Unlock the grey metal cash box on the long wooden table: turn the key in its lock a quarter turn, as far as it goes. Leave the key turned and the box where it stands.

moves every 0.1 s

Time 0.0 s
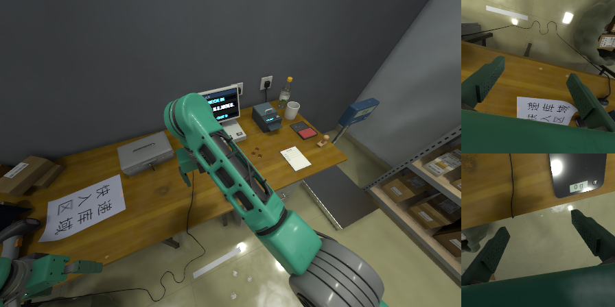C551 R479615313500600500592500539104e540580246 L398631247500600500408500461104e452603178

hold
B500500494
B500500480
B500500462
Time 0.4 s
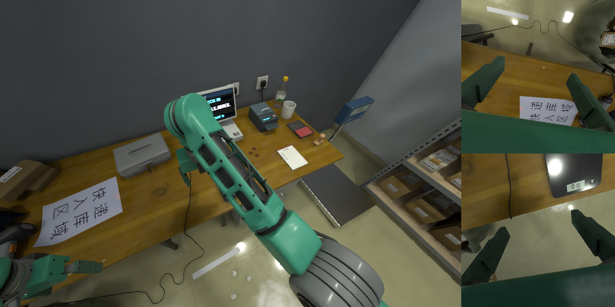C552 R479613308500600500592500538104e538578241 L397629243500600500407500462104e450602173

B500500446
B500500438
B500500438
B500500447
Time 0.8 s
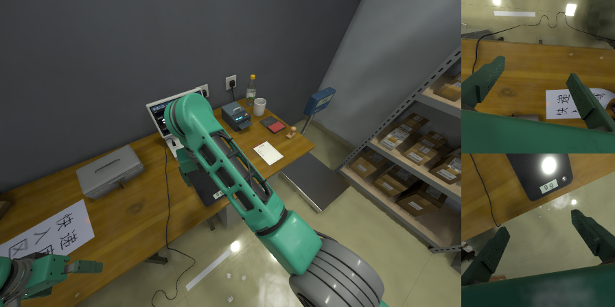C552 R481616313500600500592500538104e540581245 L399632248500600500408500462104e453604177

B500500461
B500500480
hold
hold
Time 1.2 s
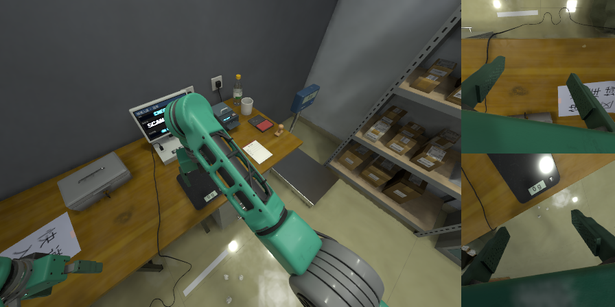C552 R480615313500600500592500540104e542580247 L400631247500600500408500460104e455603179

hold
hold
hold
L498501506502506502460
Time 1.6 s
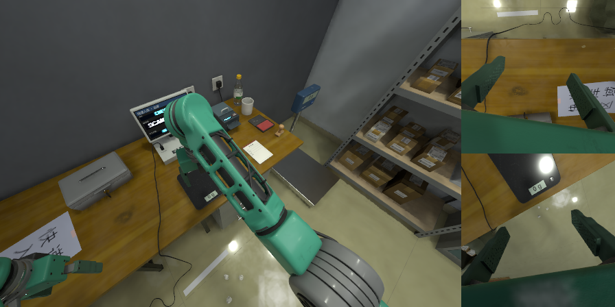C552 R480615313500600500592500540104e541580247 L400631247500600500408500460104e455604179

L496502513503514504460
L494503521505522507460
L493504526505528509500
L492506531506533511460
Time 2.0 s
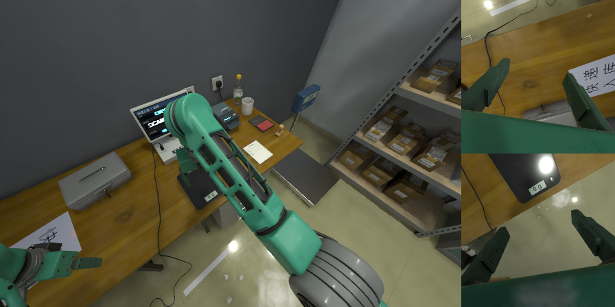C552 R480615313500600500592500540104e542580247 L398632254493600506401494485088e454609181

L491508534505535513460
L490509535504536515460
L489510536503536517460e503509503
L489510535503536518462
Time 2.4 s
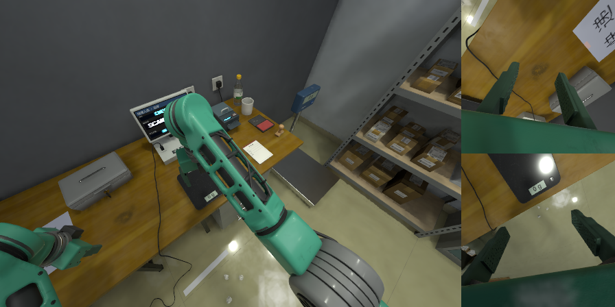C552 R480615313500600500592500540104e542580247 L393636269478596520412472538055e454614184

L489511535501535519500
L488512534500534520500
L487513535499534521500
L487513534497533522500
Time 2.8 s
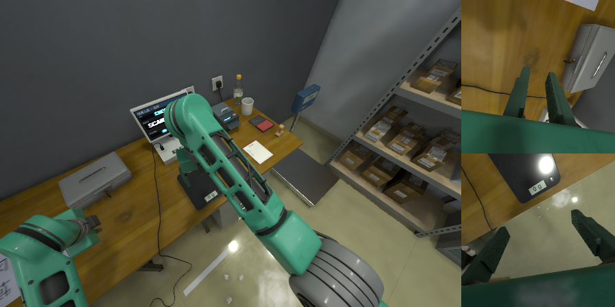C552 R480615313500600500592500540104e542580247 L388641283465588532449454572026e454617185

L487514532496532523500
L487514531495531524500
L486516530494531525500
L485516530493530527500
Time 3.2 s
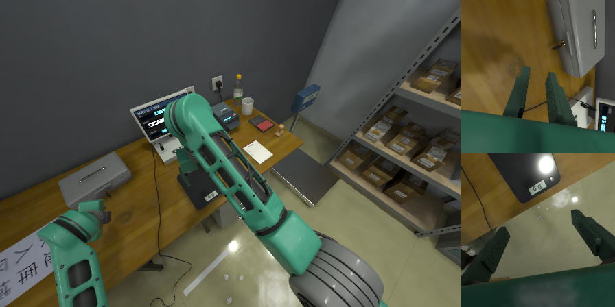C552 R480615313500600500592500540104e542580247 L384646294455580541493451587026e455619187

L484516529492528528500
L484516527491527528500
L484516525491525528500
L484516522490523528500
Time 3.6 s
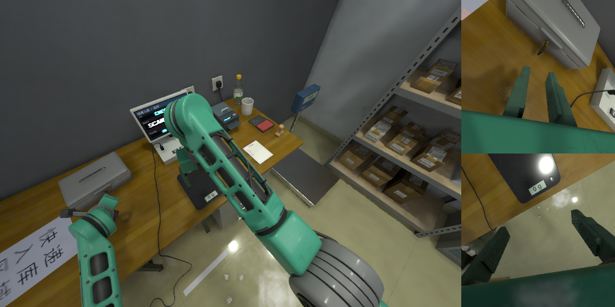C552 R480615313500600500592500540104e542580247 L377653306444565552545471584026e454621189

L485514518491520526500
L487512514492516521500
L489509510494511516500
L493506506496507512500
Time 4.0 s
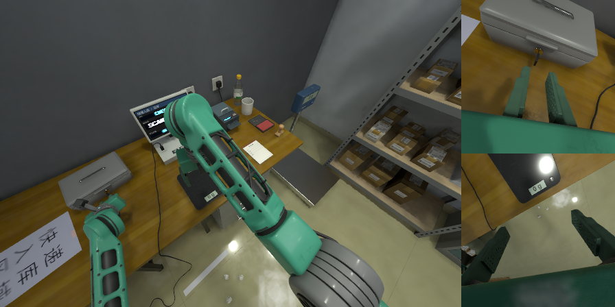C552 R480615313500600500592500540104e542580247 L372657312439555557566495575026e453623191

L496504504497504508500
hold
L499501500500501501500
L499500500
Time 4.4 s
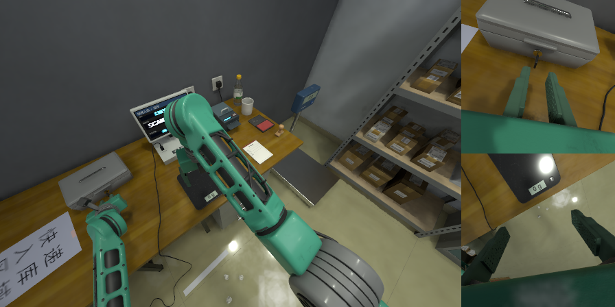C552 R480615313500600500592500540104e542580247 L371658312438553558568500573026e453623191

L499500499500500500500
hold
hold
L495507504
L490514508500501500500
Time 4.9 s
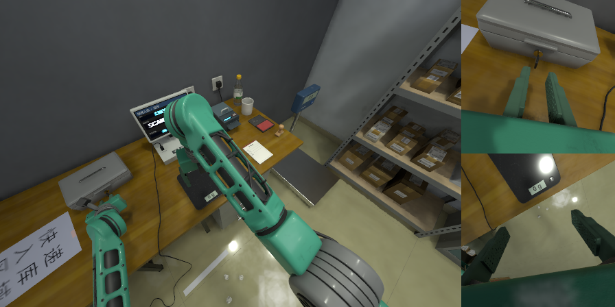C552 R480615313500600500592500540104e542580247 L371659313438553558568500573026e453623192

L484519513
L482519516
L483518516
L485514514
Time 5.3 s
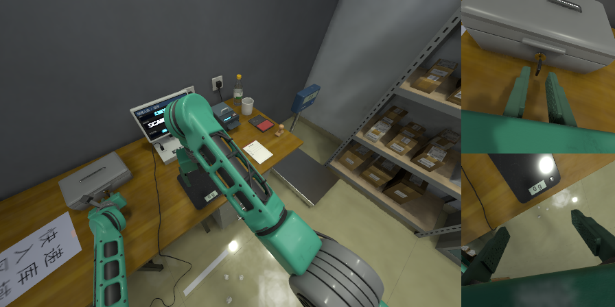C552 R480615313500600500592500540104e542580247 L364666318439553558569500573026e448621199

L489510510
L493507507
L497504504
hold
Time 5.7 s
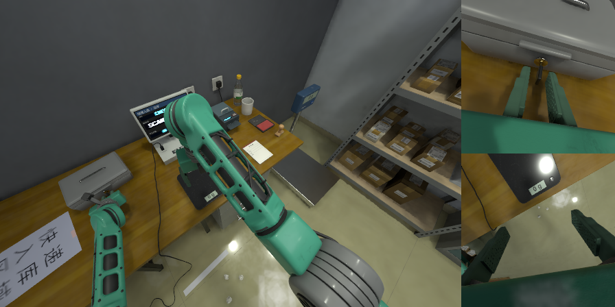C552 R480615313500600500592500540104e542580247 L361669322439553558569500573026e445618203

L500500500
L500500499500501500482
hold
L500500500500500500500
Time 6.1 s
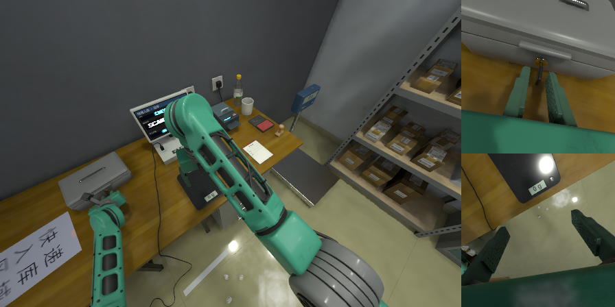C552 R480615313500600500592500540104e542580247 L361669321439553559569500572025e445619203

hold
hold
hold
L500500500501499499500
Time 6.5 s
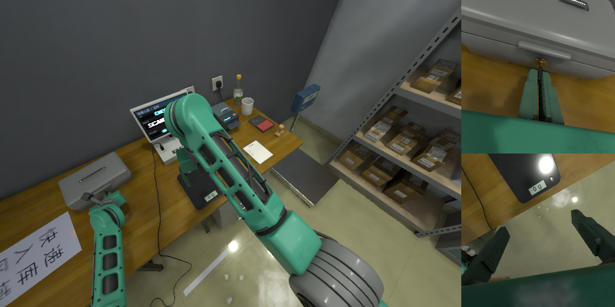C552 R480615313500600500592500540104e542580247 L361669322439553559569500572006e445619203

L500500500504496496500
L500500500509492491500
L500500500517485484500
L500500500524479477500
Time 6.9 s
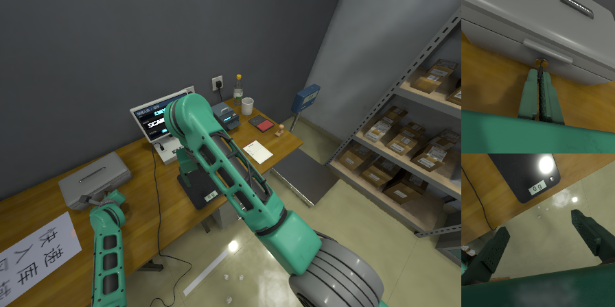C552 R480615313500600500592500540104e542580247 L361669322439553559560484578007e445619203

L499500500530474471500
L499500500533472468500
L499500500534470466500
L499500500534469466500
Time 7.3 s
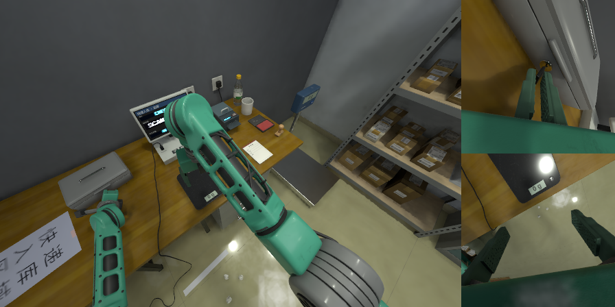C552 R480615313500600500592500540104e541580247 L361669322439553559513433573011e445621203

L499500500531472469500
L499500500527475474500
L499500500520481480500
L499500499513487486500
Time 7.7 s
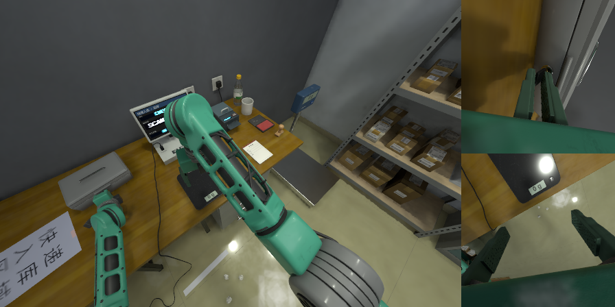C552 R480615313500600500592500540104e541580247 L361669322438552559466415540012e445622203

L499499499507494492500
L499499499502497497500
hold
hold
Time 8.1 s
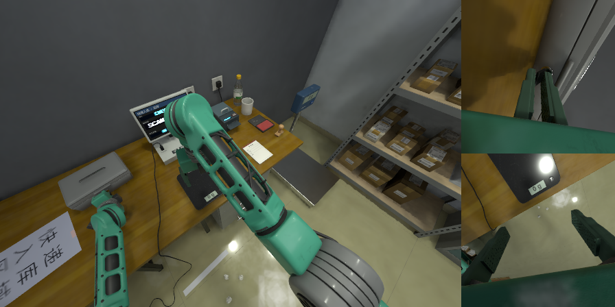C552 R480615313500600500592500540104e541580247 L361669321438552559460415534011e445623202

hold
L499499500501499498515
hold
hold
hold
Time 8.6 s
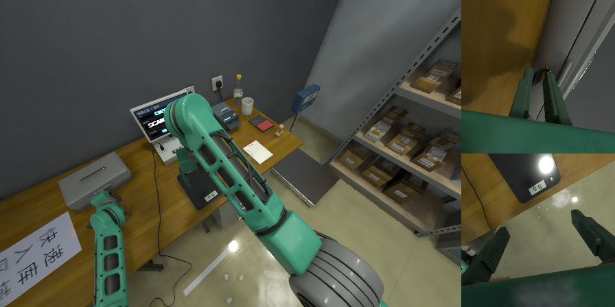C552 R480615313500600500592500540104e542580247 L360669322438552559459415533018e445622203

hold
hold
L504499497
L509494492
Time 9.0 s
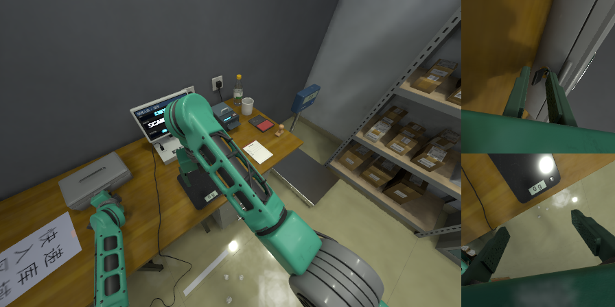C552 R480615313500600500592500540104e542580247 L361668321438553558458415533026e445623202

L517487485
L525480476
L530474470500500500540
L532472468500500500540
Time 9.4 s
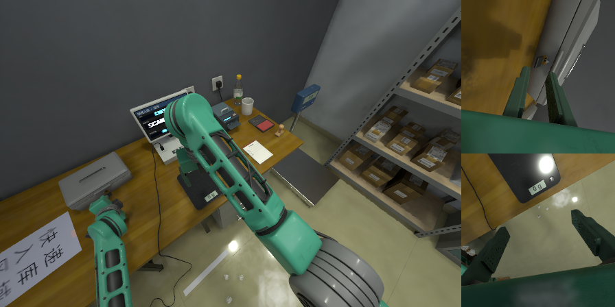C552 R480615313500600500592500540104e542580247 L370662313439553559458415533026e452628192

L529474472500500500540
L522481480500500500540
L512489488500500500540
L505495496500500500539
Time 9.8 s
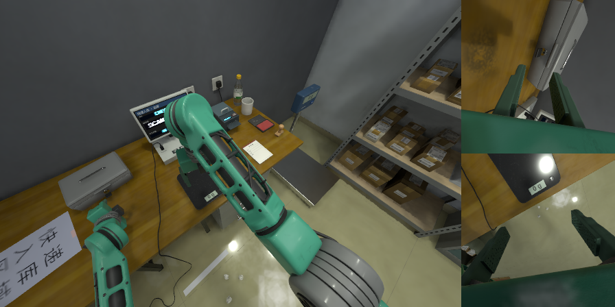C552 R480615313500600500592500540104e541580247 L379654304439553559458415533043e458631182

L501498499
hold
hold
hold
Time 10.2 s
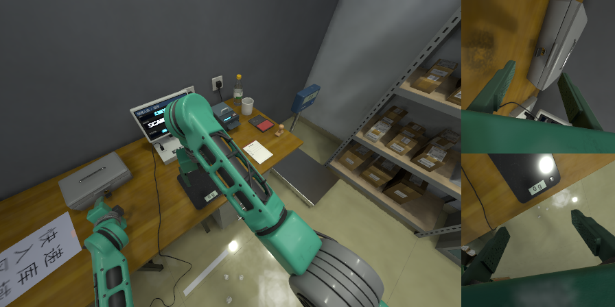C552 R480615313500600500592500540104e542580247 L379653304439553559458415533070e458631182

hold
hold
hold
hold
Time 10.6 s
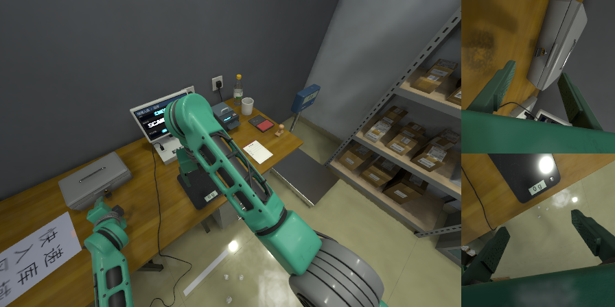C552 R480615313500600500592500540104e542580247 L379653304439553559458415533070e458631182

hold
hold
